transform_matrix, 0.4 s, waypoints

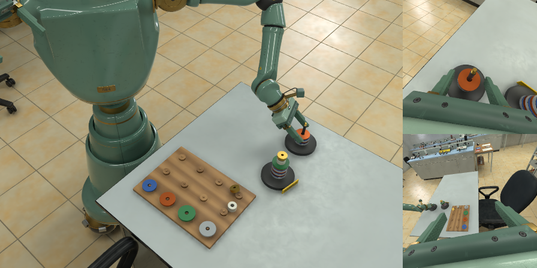R 411 -130 580, 59 65 -48, 75 -66 4, 110. L 344 635 66, 42 59 -69, 82 -58 1, 67. Base. Camera 1210 119 1106, -66 12 -74, 19 98 0
right matrix: 0.296 0.751 0.590 0.411 0.385 -0.659 0.646 -0.130 0.874 0.036 -0.484 0.580; gripper: 0.110
left matrix: 0.395 0.818 0.418 0.344 0.569 -0.575 0.588 0.635 0.721 0.006 -0.693 0.066; gripper: 0.067
base: 0.000 0.000 0.000

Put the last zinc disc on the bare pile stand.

right matrix: 0.295 0.751 0.591 0.411 0.385 -0.659 0.646 -0.130 0.875 0.036 -0.484 0.580
left matrix: 0.421 0.783 0.458 0.336 0.546 -0.622 0.561 0.576 0.724 0.014 -0.690 0.097
